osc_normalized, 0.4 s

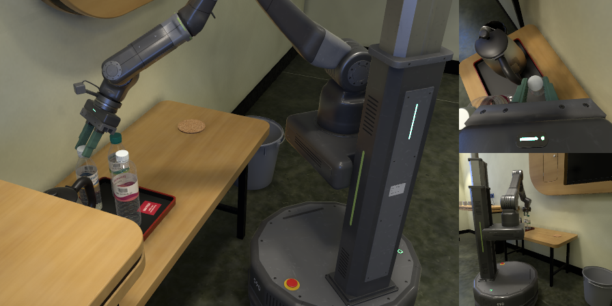R 159 724 706, -17 57 -81, 95 30 1, 30. Camera -1026 803 1408, 78 -32 -53, -37 -93 2

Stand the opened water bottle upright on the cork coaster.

[0.000, 0.003, 0.177, 0.000, 0.000, 0.000, 0.97]
